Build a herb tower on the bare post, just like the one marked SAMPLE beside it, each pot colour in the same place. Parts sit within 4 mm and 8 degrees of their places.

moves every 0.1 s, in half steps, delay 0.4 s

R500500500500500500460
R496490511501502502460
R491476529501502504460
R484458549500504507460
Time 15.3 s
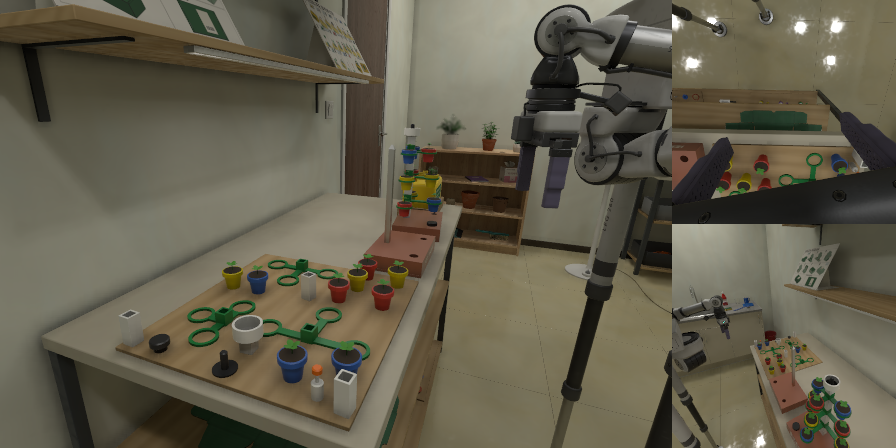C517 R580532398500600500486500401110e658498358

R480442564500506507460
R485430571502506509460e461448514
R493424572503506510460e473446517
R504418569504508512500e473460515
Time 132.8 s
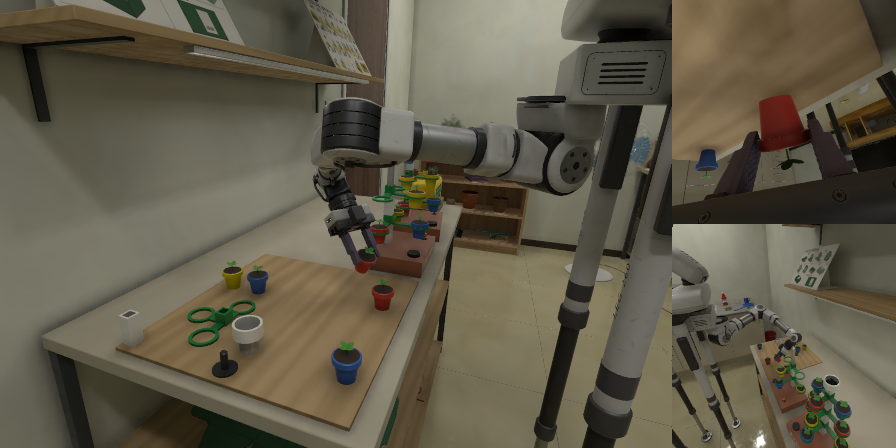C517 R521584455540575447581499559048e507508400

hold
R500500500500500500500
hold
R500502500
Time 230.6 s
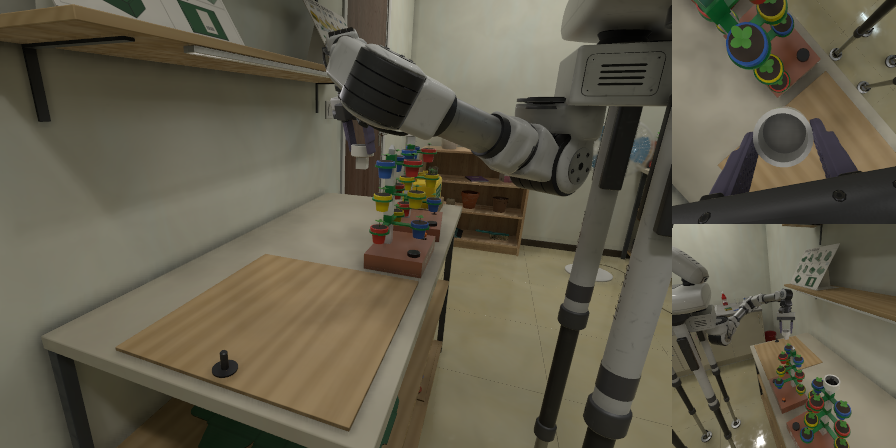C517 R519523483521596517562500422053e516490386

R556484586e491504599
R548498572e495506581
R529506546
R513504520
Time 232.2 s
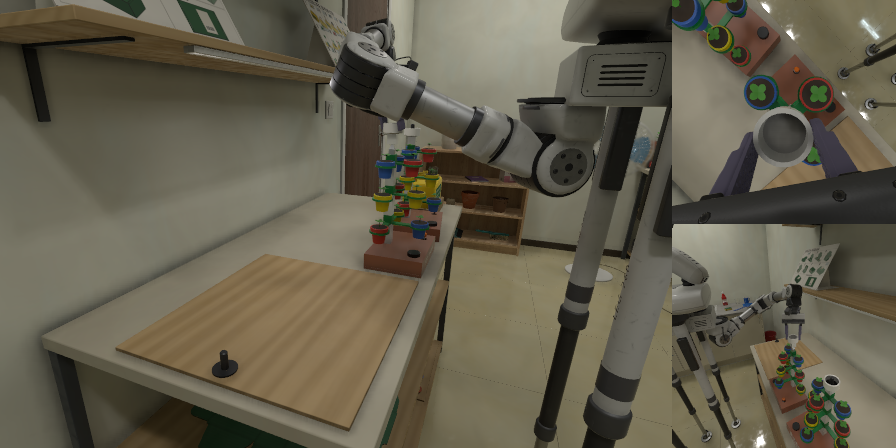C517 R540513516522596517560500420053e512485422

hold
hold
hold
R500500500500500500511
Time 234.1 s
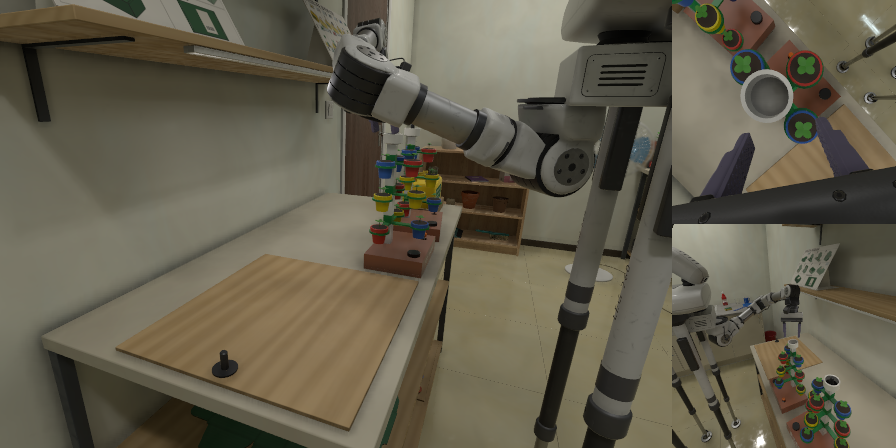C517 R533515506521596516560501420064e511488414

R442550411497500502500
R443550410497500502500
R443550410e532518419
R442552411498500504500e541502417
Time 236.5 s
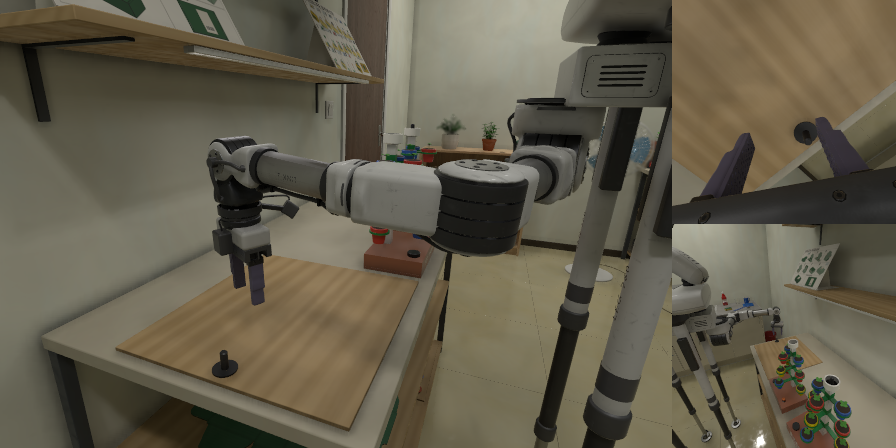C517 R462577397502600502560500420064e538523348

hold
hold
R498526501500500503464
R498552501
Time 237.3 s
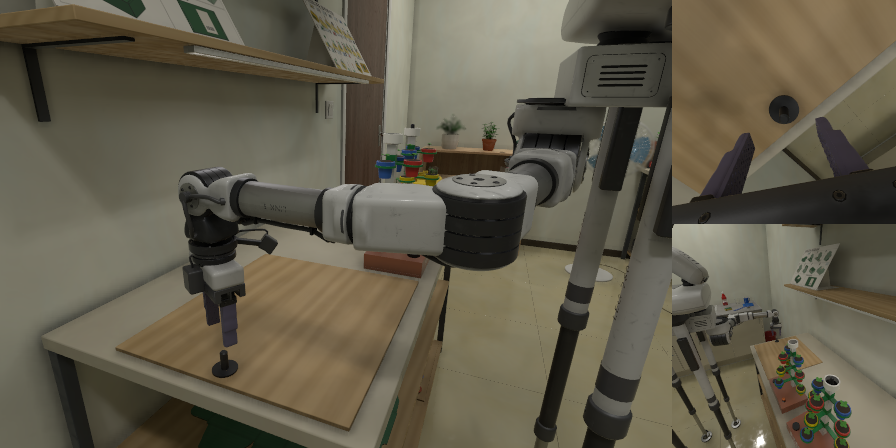C517 R455588385499600500560501420064e538527348

hold
hold
R500500500
hold
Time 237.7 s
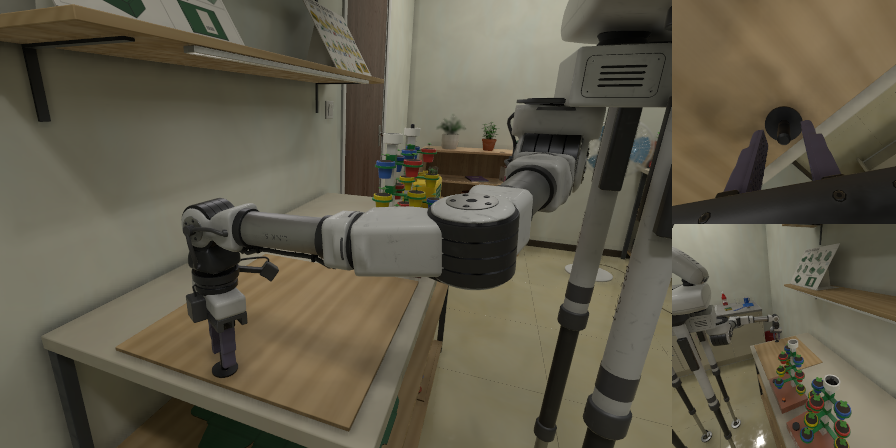C517 R455598385500600500560501420029e538532348

hold
R500500500500500500482
hold
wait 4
R501486502500500500497
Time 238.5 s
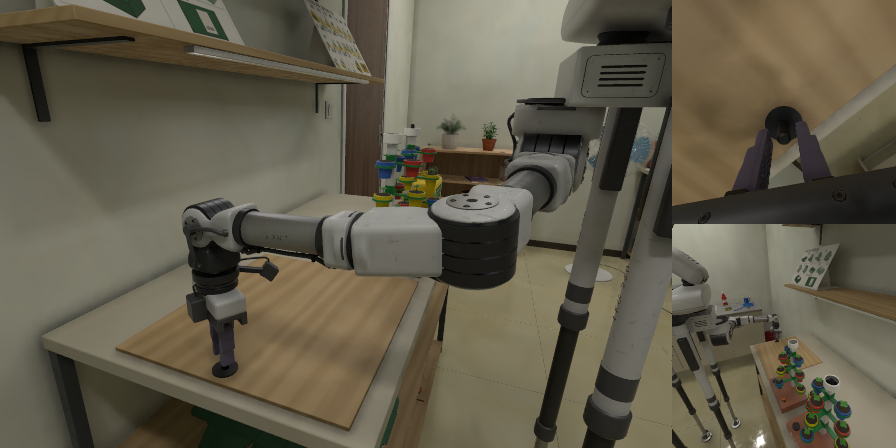C517 R455598385499600500560501420018e538532348

R502460503e499486498
R509436516e504480495
R524426539e505472494
R536426563
R543430575
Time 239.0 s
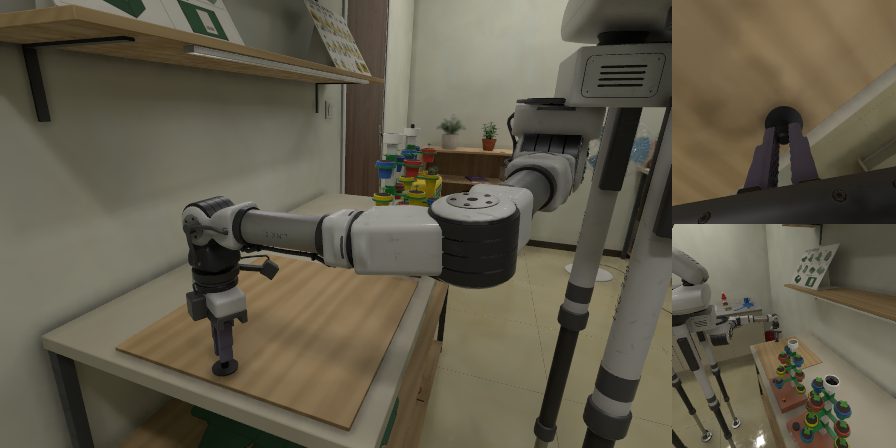C517 R455596385499600500560501420012e538532348

R547436580
R547436584
R550438585
R550438585
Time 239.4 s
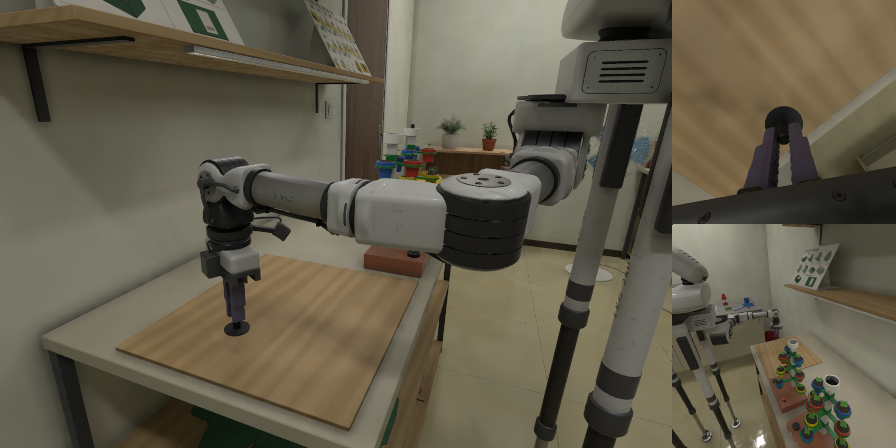C517 R461581394499600500560501420012e539526347

R549440583
R549442586
R551444586
R553444585
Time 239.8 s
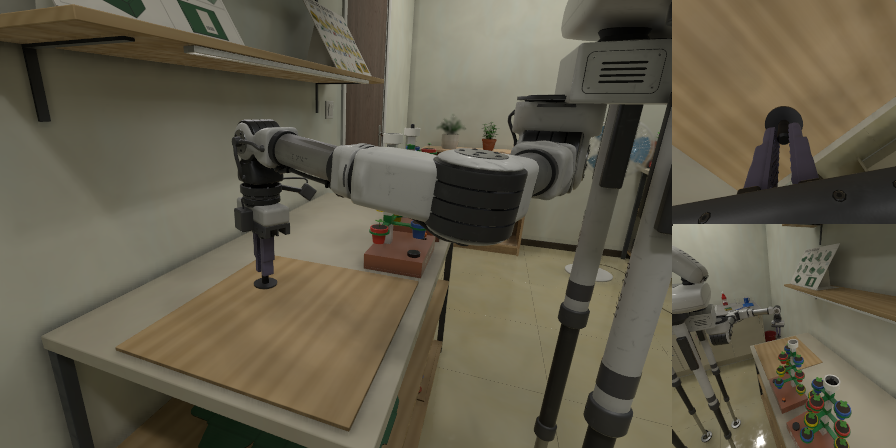C517 R471569411499600500560500420012e537520348

R551442586e476436538
R552444584e478428541
R553444585
R553444585
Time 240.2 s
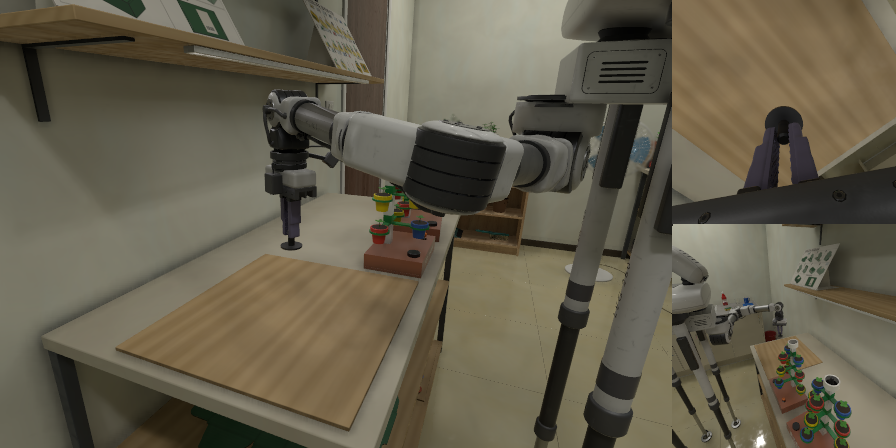C517 R481557428499600500560500420012e532513353

R555444584
R556444583
R557444584
R556444583
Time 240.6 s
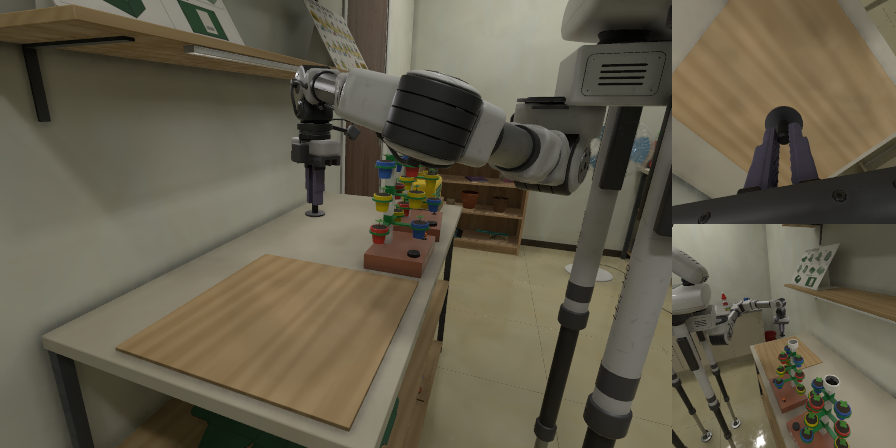C517 R492545445499600500560500420012e527501361

R556444583e476466572
R555442581e477470577
R555440581
R555440581
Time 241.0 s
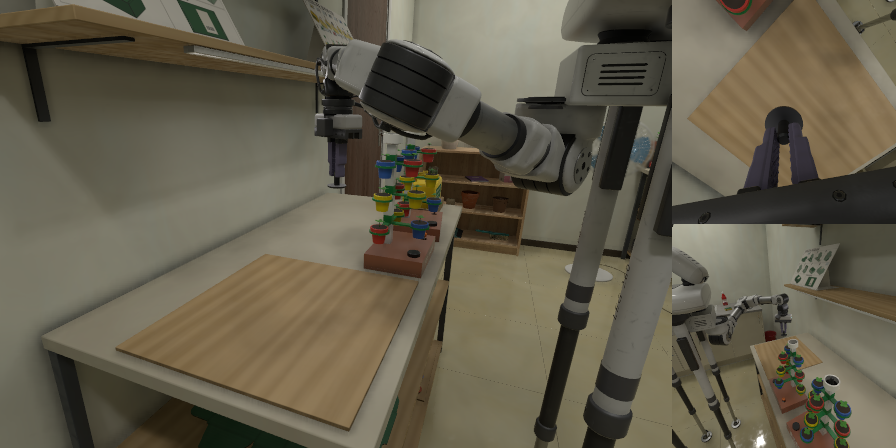C517 R504534462499600500560500420012e522492373

R555440581
R555442581
R556446583e499468593
R556450586e492488600
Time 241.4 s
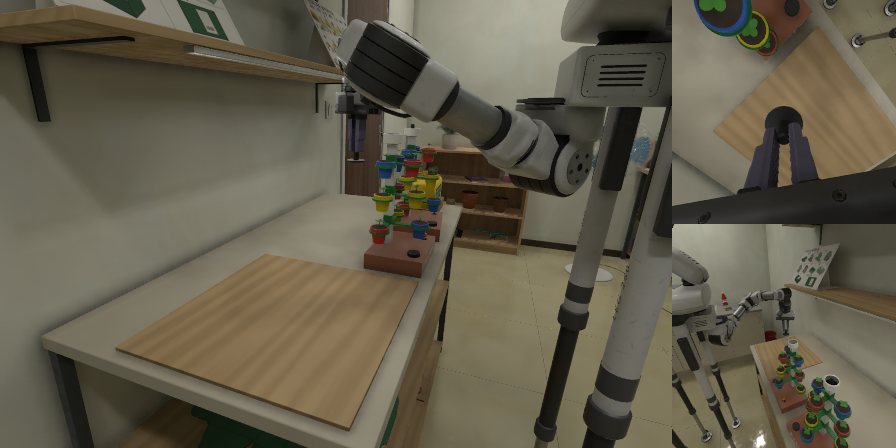C517 R515522479500600500560500420012e518485388

R558460589e492500608
R559472590e504492604
R555488581
R544504567
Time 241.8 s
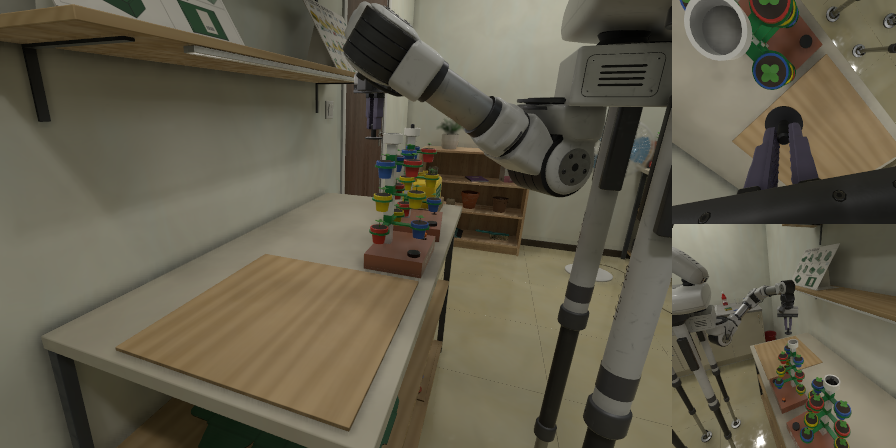C517 R526510495500600500560500420012e517476406

R529512543
R513508520502498499500
hold
R499500498
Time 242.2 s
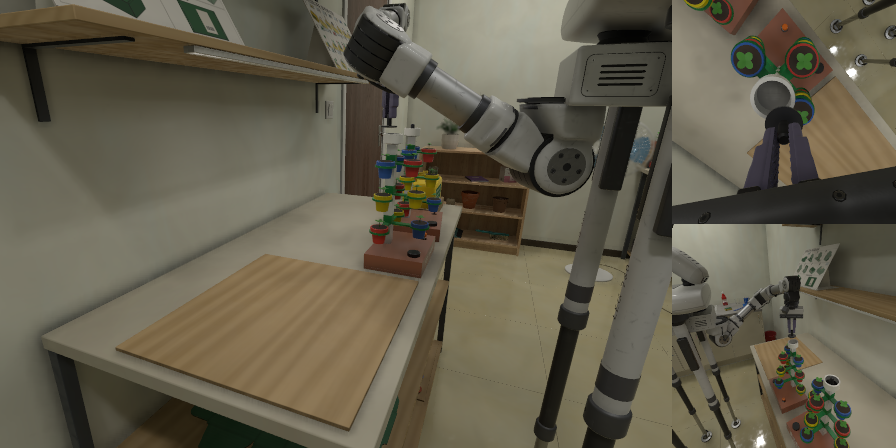C517 R539506514500600500560500420012e518474430

hold
hold
R500512500
R502524499
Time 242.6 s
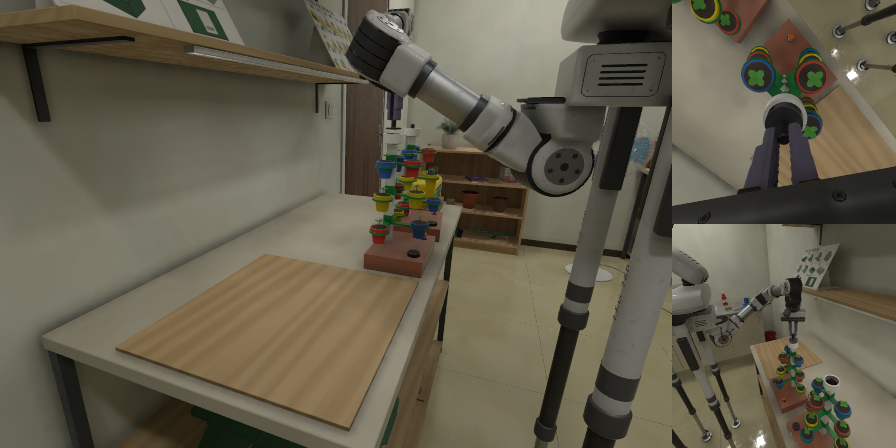C517 R541507516500600500561500420012e519474432

R502532499
R500530500
R500526500
R500520500
R500512500
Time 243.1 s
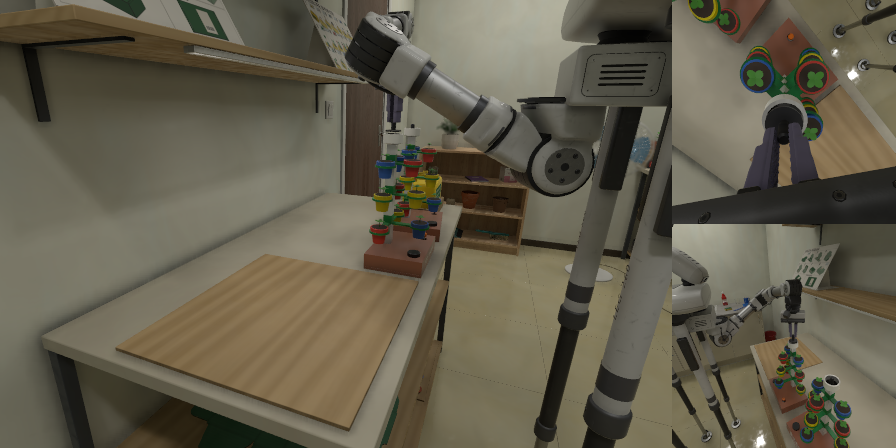C517 R541509516500600500560500420012e518475432

hold
hold
hold
R500500500500500500526
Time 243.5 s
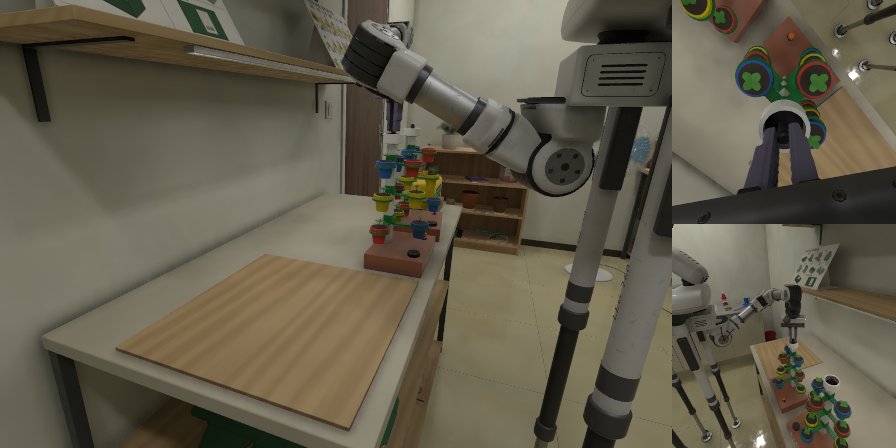C517 R541514516500600500560500420012e517477431

hold
hold
hold
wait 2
R500486500
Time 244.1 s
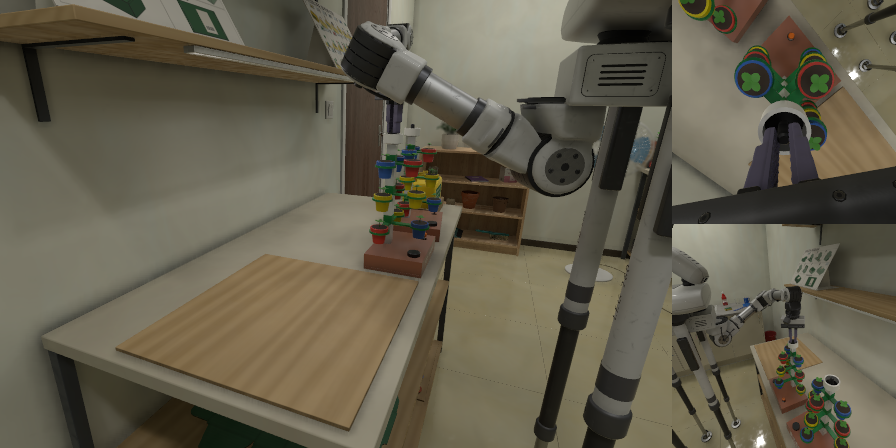C517 R541515516500600500560500420014e517477431

R500460500
R501442484
R504440458
R504454425
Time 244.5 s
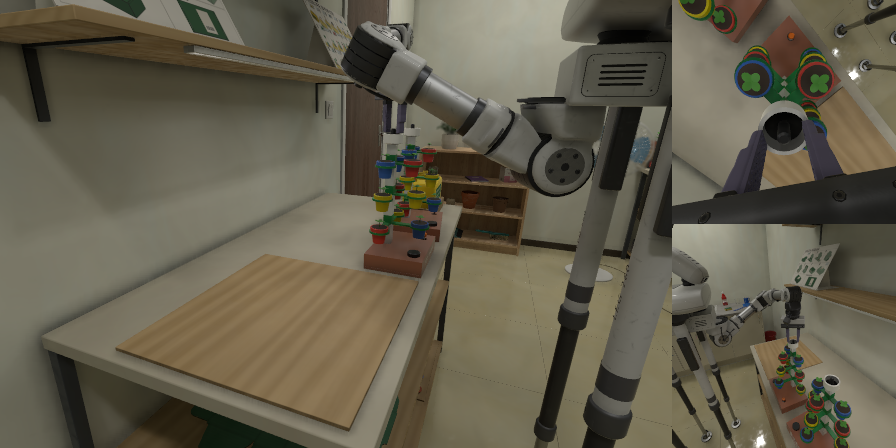C517 R541515516500600500560500420038e517477431

R504472400
R502488389
R503498383
R504502395
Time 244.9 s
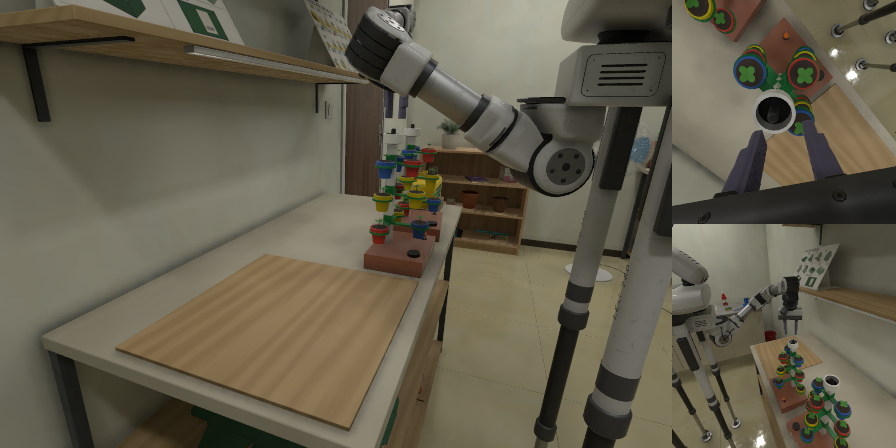C517 R541504511500600501560500420038e518474429

R504504415
R503504443
R500502473
hold
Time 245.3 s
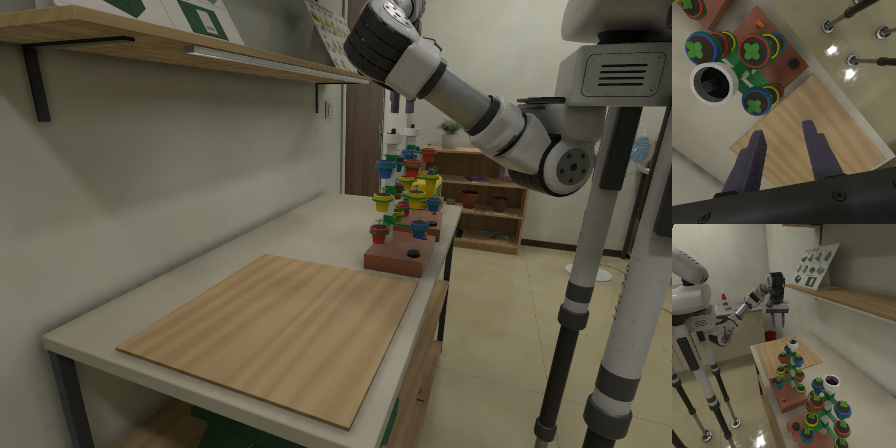C517 R542502488500600501561501420038e518475409

hold
hold
hold
hold
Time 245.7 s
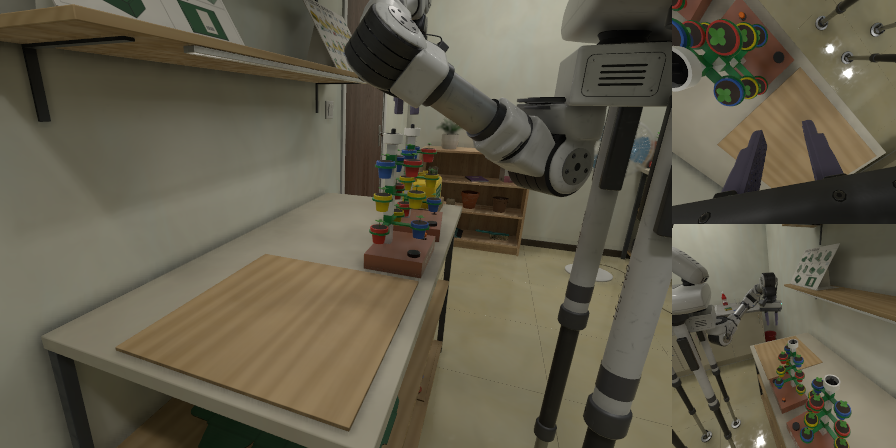C517 R542502479500600500561501420038e518478398

hold
hold
hold
hold
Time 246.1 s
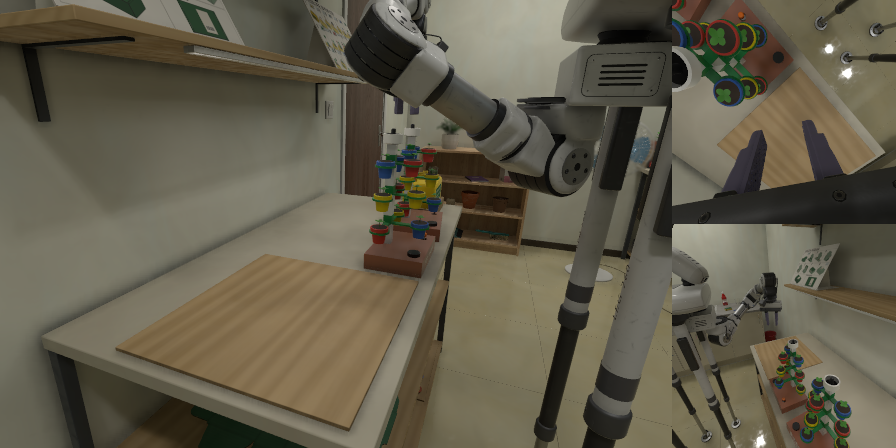C517 R542502479500600500561500420038e518478398

hold
hold
hold
hold
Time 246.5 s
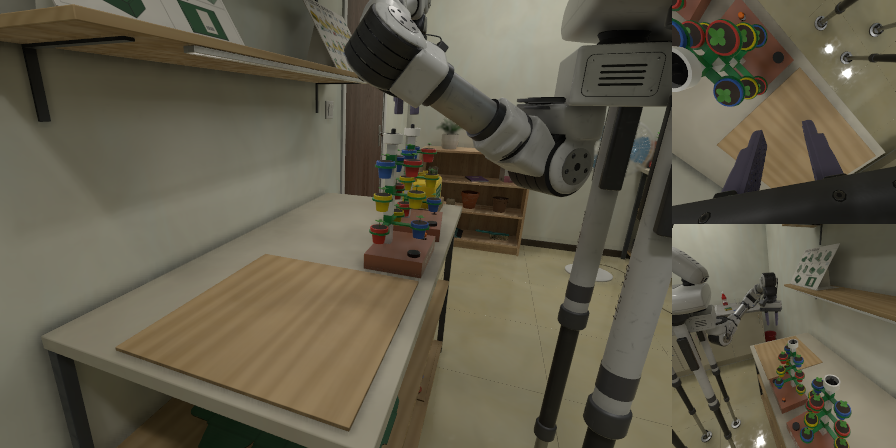C517 R542502479500600500561500420038e518478398

done
